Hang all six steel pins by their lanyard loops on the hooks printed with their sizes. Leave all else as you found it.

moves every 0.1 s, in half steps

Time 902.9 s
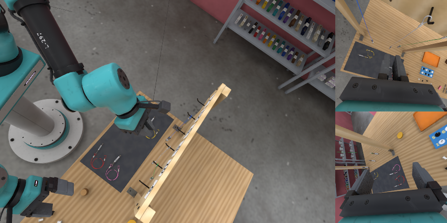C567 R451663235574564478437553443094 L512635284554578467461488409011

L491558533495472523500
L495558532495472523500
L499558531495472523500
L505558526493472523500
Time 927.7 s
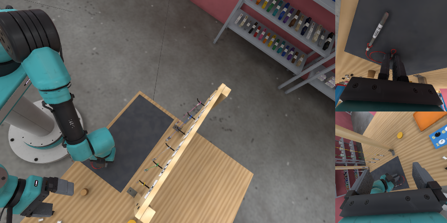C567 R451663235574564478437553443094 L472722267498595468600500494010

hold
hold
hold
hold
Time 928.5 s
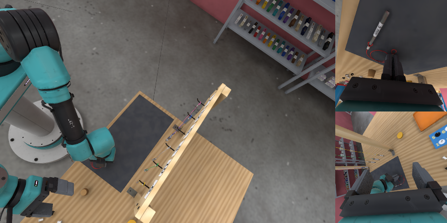C567 R451663235574564478437553443094 L472720267498595468600500494003

L495450505501506494500
L491434512505514489500
L488420516508522483500
L483414519510526482500
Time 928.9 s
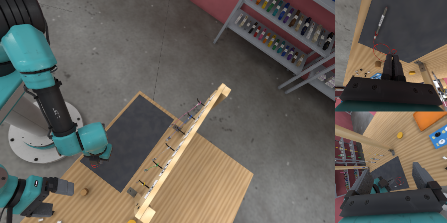C567 R451663235574564478437553443094 L470705270503596472598491481003

L483412523511528480500
L482410525511528478500
L482410525511528478500
L483412523511528478500
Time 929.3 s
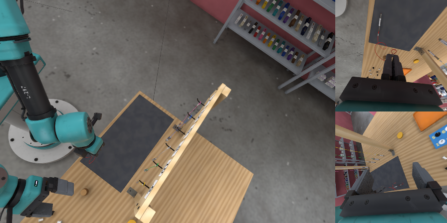C567 R451663235574564478437553443094 L466685275514597478589478460003

L485414521513528480500
L485412519513528480500
L488414518511528480500
L491412514511528478500
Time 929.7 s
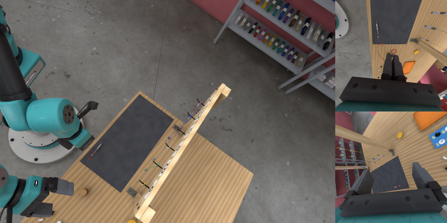C567 R451663235574564478437553443094 L462665280525595482573469440003

L493412511511528478500
L498414508511528480500
L517414506511528480500
L538416504511526478500
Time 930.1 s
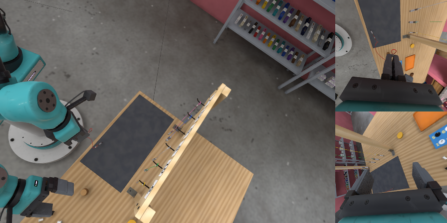C567 R451663235574564478437553443094 L463649281535592483556465425003

L565430504511526478500
L583446504511528480500
L591454504509528477500
L593454506509528477500
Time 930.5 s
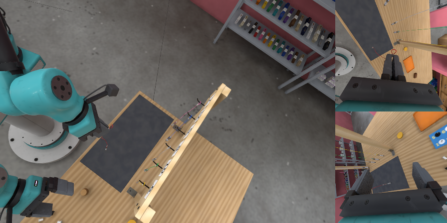C567 R451663235574564478437553443094 L482634283548586482530464411003

L595454507511528478500
L595452507511528478500
L593454506509528477500
L593460504509528477500
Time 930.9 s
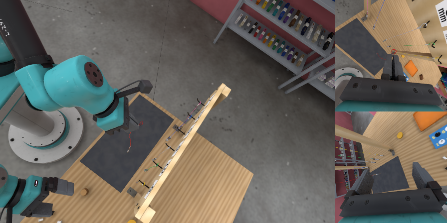C567 R451663235574564478437553443094 L503624284557579477504469405003

L595470505509528477500
L591478506509526479500
L575486504508522481500
L554494504505518485500
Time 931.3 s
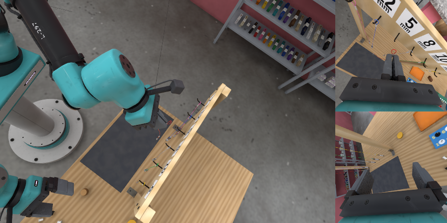C567 R451663235574564478437553443094 L521619286563572472483477404003

L528500502504510493500
L510500500
hold
hold
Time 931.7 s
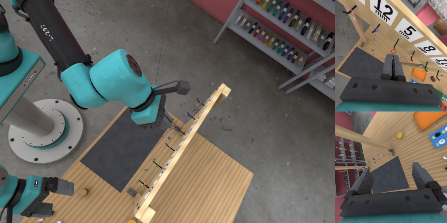C567 R451663235574564478437553443094 L523619286564571471480479404003

hold
hold
hold
hold
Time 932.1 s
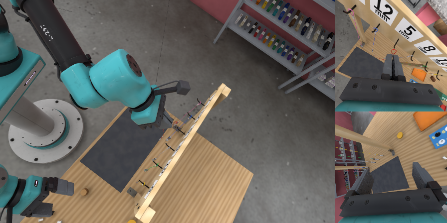C567 R451663235574564478437553443094 L523619286564571471480479404003

L506508493
L513518487
L515524487
L514522491
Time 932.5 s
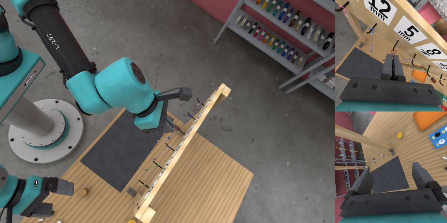C567 R451663235574564478437553443094 L526623283563571471480479404003

L514520491
L515518489
hold
L504502499
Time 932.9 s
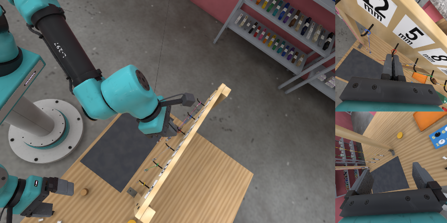C567 R451663235574564478437553443094 L528626282564571471480479404003

hold
hold
hold
hold
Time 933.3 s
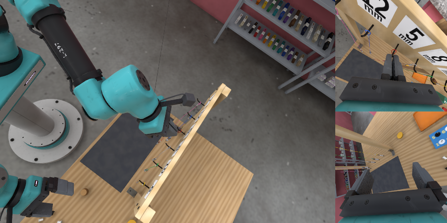C567 R451663235574564478437553443094 L528626282564571471480479404003

L500500500500500500510
L500500500500500500508
hold
hold
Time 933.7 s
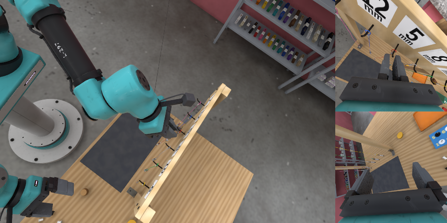C567 R451663235574564478437553443094 L528626282564571471480479404011

L488500506
L471502520
L451504536
L431510550
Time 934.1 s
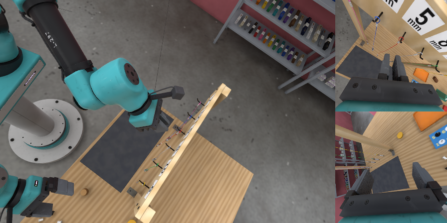C567 R451663235574564478437553443094 L520627287564571471480479404011

L417516559500500500540
L412520562500500500540
L423518552500500500540
R500500500 L441512542500500500534
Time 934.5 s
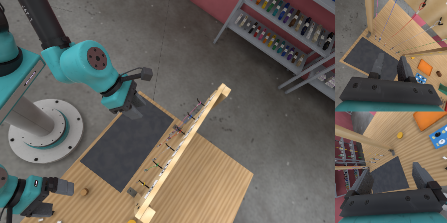C567 R451663235574564478437553443094 L504630298564571471480479404035

L463508527
L485502513
hold
L500500500
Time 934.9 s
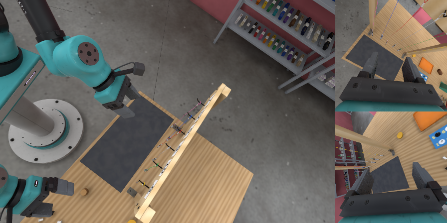C567 R451663235574564478437553443094 L499631302564571471480479404060

hold
hold
hold
hold
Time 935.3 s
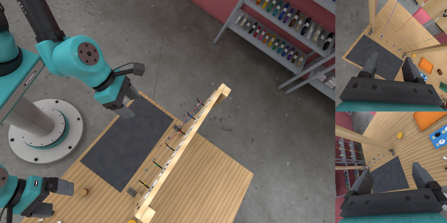C567 R451663235574564478437553443094 L499631302564571471480479404060

hold
hold
hold
hold
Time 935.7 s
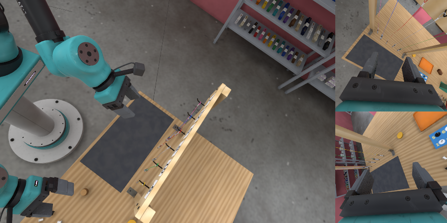C567 R451663235574564478437553443094 L499631302564571471480479404060

hold
hold
hold
hold
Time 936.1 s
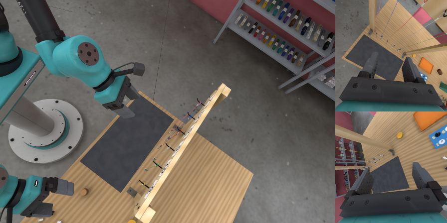C567 R451663235574564478437553443094 L499631302564571471480479404060

hold
hold
hold
hold
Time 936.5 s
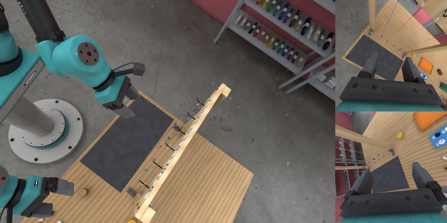C567 R451663235574564478437553443094 L499631302564571471480479404060

hold
hold
hold
hold
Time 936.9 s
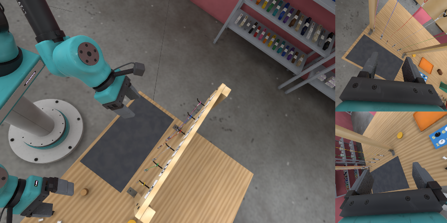C567 R451663235574564478437553443094 L499631302564571471480479404060

hold
hold
hold
hold
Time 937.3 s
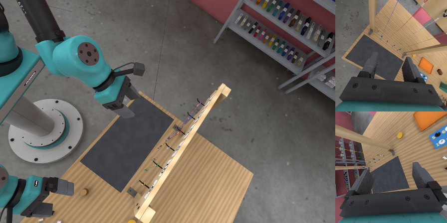C567 R451663235574564478437553443094 L499631302564571471480479404060

hold
hold
hold
hold
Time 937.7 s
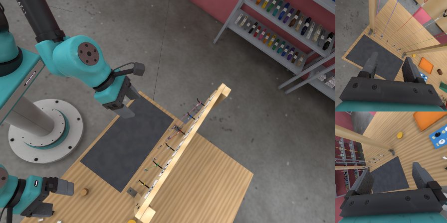C567 R451663235574564478437553443094 L499631302564571471480479404060

hold
hold
hold
hold
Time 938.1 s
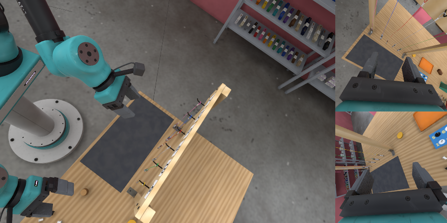C567 R451663235574564478437553443094 L499631302564571471480479404060

hold
hold
hold
hold
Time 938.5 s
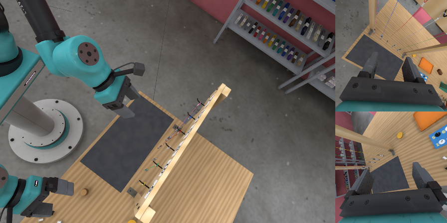C567 R451663235574564478437553443094 L499631302564571471480479404060

hold
hold
hold
hold
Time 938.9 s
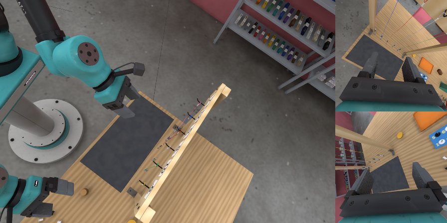C567 R451663235574564478437553443094 L499631302564571471480479404060

hold
hold
hold
hold
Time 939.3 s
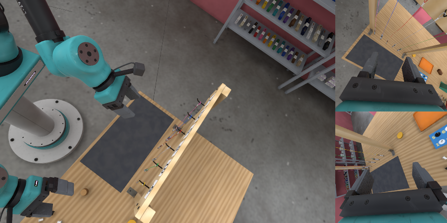C567 R451663235574564478437553443094 L499631302564571471480479404060

hold
hold
hold
hold
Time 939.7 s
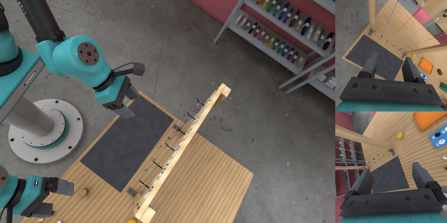C567 R451663235574564478437553443094 L499631302564571471480479404060

hold
hold
hold
hold
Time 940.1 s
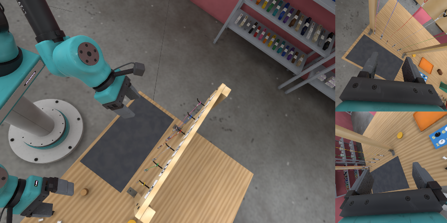C567 R451663235574564478437553443094 L499631302564571471480479404060

done
